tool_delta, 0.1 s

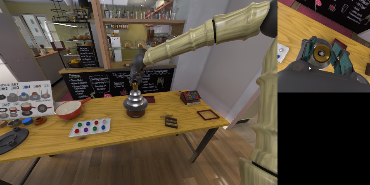R -33 319 664, -18 82 54, 94 -1 33, 54. Base. Camera 1445, 0 53 85, 100 0 0

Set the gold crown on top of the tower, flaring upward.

R497500504500500500490 B500500500
